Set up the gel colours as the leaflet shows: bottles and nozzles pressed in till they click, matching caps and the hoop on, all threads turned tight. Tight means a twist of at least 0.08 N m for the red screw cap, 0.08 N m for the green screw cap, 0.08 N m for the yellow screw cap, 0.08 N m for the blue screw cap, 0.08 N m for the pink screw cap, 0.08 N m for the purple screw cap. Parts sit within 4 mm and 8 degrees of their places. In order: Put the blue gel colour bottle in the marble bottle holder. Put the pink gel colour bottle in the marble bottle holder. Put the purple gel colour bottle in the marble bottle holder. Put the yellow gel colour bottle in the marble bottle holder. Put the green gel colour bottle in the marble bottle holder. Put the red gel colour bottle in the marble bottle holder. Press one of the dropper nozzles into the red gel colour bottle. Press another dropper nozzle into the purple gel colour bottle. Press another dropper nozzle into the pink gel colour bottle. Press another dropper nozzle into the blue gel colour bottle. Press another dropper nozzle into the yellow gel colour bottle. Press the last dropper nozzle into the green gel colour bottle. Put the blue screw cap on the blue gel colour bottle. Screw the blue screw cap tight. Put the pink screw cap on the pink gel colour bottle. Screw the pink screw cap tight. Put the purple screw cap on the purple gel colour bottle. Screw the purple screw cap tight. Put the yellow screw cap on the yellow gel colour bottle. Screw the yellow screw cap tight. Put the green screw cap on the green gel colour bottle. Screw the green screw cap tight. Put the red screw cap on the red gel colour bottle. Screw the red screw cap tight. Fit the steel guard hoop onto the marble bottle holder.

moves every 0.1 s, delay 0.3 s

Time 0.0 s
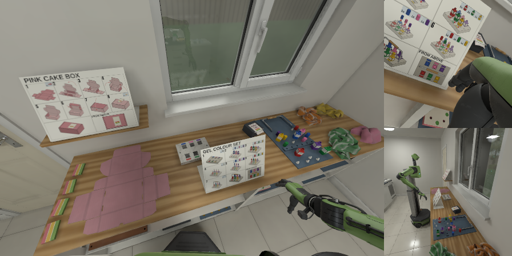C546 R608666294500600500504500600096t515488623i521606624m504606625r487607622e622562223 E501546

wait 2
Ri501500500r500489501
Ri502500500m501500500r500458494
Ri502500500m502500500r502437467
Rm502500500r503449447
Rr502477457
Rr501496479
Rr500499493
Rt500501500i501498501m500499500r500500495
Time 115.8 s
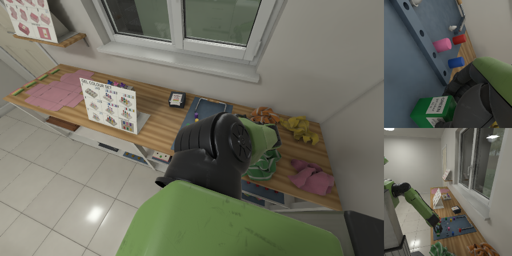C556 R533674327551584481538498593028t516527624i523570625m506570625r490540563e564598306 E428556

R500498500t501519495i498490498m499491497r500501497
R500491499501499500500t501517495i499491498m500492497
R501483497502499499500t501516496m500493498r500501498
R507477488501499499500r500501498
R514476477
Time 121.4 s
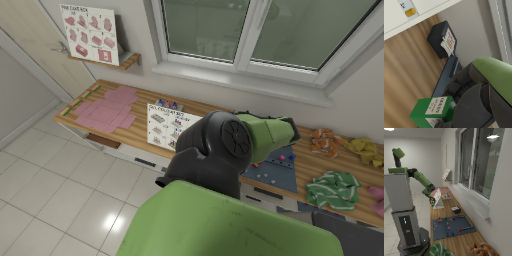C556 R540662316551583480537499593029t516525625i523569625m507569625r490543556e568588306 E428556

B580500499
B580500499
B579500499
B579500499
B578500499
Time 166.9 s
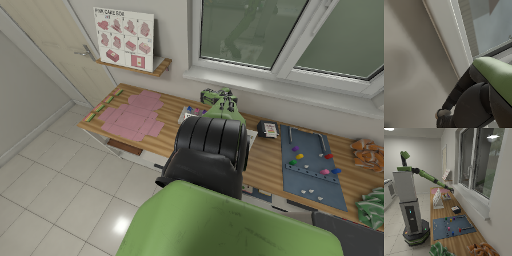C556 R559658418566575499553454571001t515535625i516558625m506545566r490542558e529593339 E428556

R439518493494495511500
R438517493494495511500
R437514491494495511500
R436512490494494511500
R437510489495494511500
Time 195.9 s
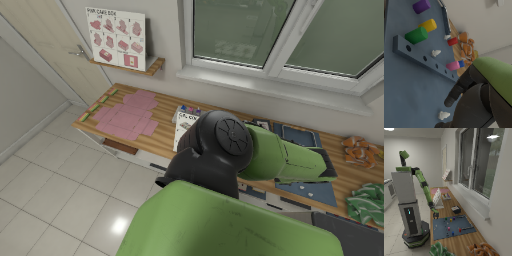C556 R641692286540585465581485557015t515526625i516567625m507544574r490541566e582586276 E428556

hold
hold
hold
hold
hold
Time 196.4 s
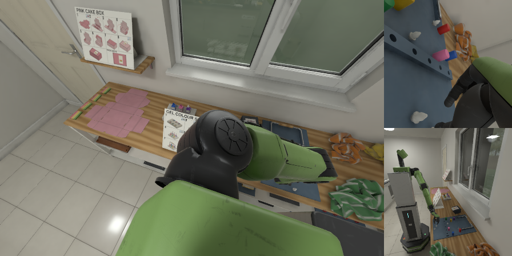C556 R641693286540585465581485557015t515526625i516567625m507544574r490541566e579586277 E428556

hold
hold
hold
R500503501500500504500
R501507501500499508500
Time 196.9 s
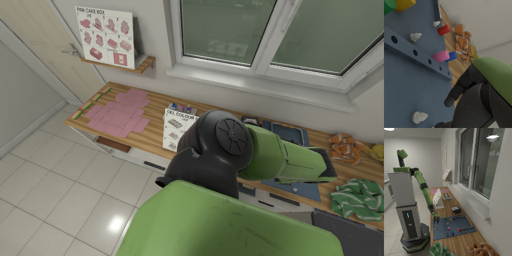C556 R642692286540585465581485557015t515526625i516567625m507544574r490541566e580586276 E428556

R502510501500499511500
R502511500501499513500
R501513500501500510500
R500514500500500505500
R499514501500500502500
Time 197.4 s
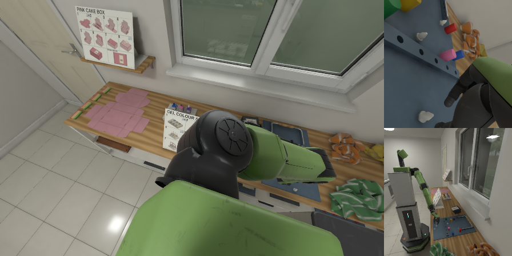C556 R642696286530589466581494558015t515526625i516567625m507544574r490541566e579587276 E428556

R500510501
R500506500
R500502500
hold
Rt500505500i500497500
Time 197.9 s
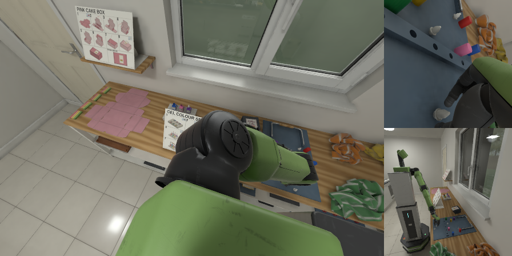C556 R642702286524591467582500558015t515526625i516567625m507544574r490541566e574596277 E428556

Rt500506500i500496500
Rt500506500i500496500
Rt500505500i500496500
Rt500505500i500496500
Rt500505500i500495500
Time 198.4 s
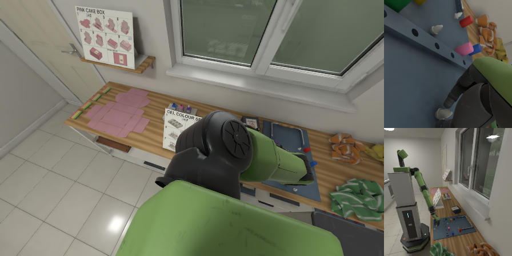C556 R642702286524591467582500558008t515531625i516564625m507544574r490541566e574596277 E428556

Rt499505500i500495500
Rt500501500i500499500
Rt501505498i501495498
Rt501510496i501491496m500500497r500500497
Rt501512495i502489496
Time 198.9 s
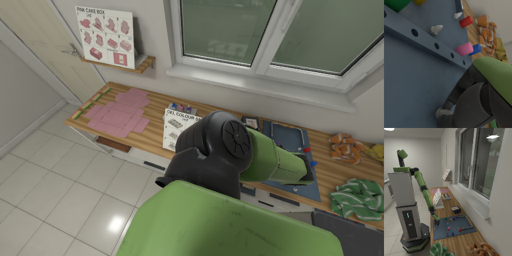C556 R642702286524591467582500558001t515535625i515560626m507544574r490541566e574596277 E428556

Rm500500497r500500497
Rm500500497r500500497
Rt501511497m500500497
Rm500500497r500500497
R500499500t501510497i501491497m500500497r500501497
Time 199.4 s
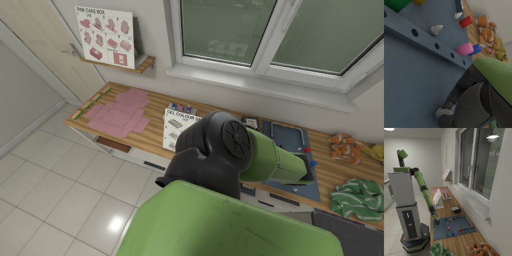C556 R642702286524591467582500558000t515537624i516559625m507544570r490541562e574596277 E428556

R500493500t502508498i501492498m500500497
R500486501500499499500i501493498m500500497r500501497
R499482510500498496500t501507498i501493498m500500497r500501498
R496483522500496492500t501506498i501494498m500501498
R493484541500492491500
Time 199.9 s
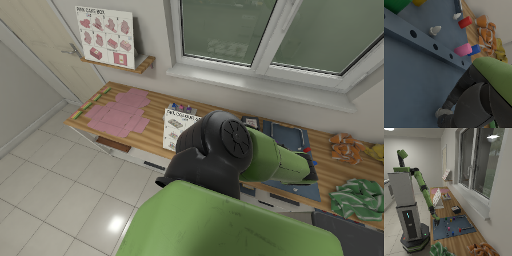C556 R642699287525591467581499558000t515537624i516559625m507544566r490542558e577591276 E428556

R490486554499489492500i501495498m500500501r500500501
R489488562499487493500
R486489562499487495500
R484489562499486497500t501505499i500495499r500500501
R482488562499486497500m500500501
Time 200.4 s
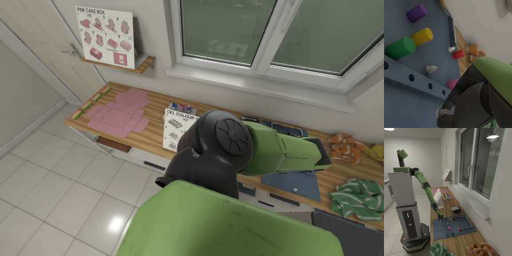C556 R639691308542586471571489570000t515537624i516559625m507545565r490542557e580584287 E428556

R480488561499486498500
R477488560499486498500
R474488558499486499500
R471489558499486500500
R469488556499486500500
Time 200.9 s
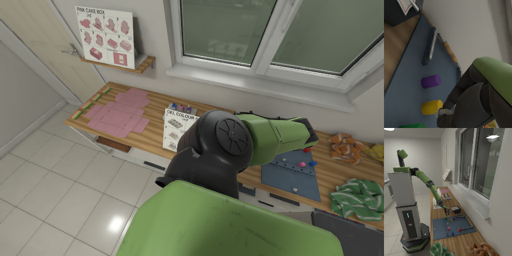C556 R631685340552583481551488585001t516536624i516560625m507544566r490542558e577581302 E428556

R465489555499485501500
R462489552498485502500
R459490550498485502500
R456490547498485502500
R453491544498485503500
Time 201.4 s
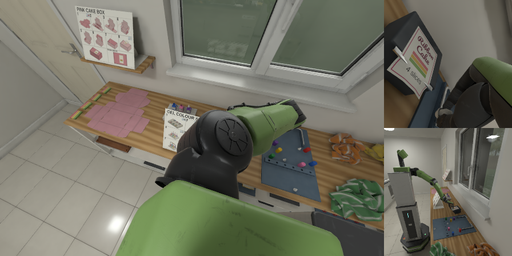C556 R615680369554584493527490596001t516536624i516560625m507544566r490542558e571576317 E428556

R451492540497485504500
R451493535497486504500
R457494527497488503500
R466495519498491503500
R481497510499495502500
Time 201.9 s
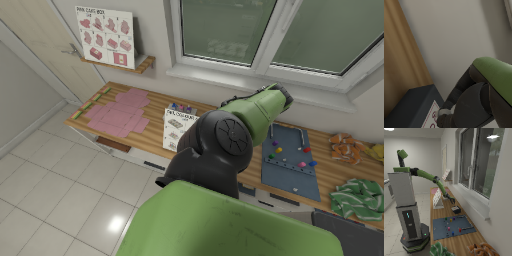C556 R591676391550586503501495600001t516536624i516560625m507544566r490542558e564571329 E428556

R493499504
hold
hold
B501500500
B507500500
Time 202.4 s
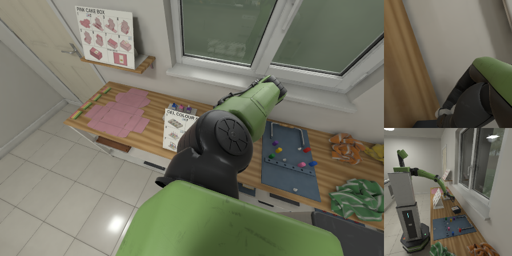C556 R582675397547588506493497600001t516536624i516560625m507544566r490542558e561569333 E428556

B519500500
B534500499
B547500499
B556500499
B562500499
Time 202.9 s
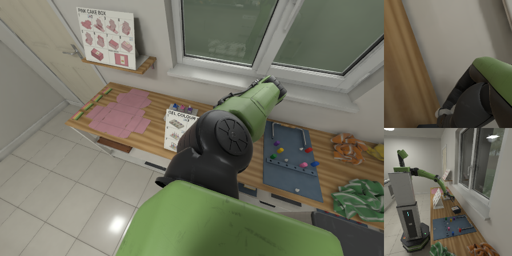C556 R581675397547588506493497600001t516536624i516560625m507544566r490542558e559569333 E428556

B565500499
B564500498
R500500500 B559500498
B551500499
B540500499
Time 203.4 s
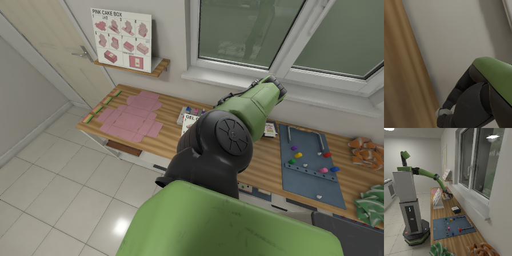C556 R582675397547588506493497600001t516536624i516560625m507544566r490542558e561569333 E428556

B527500500
B512500500
hold
hold
R488500504499496501500 B501500500
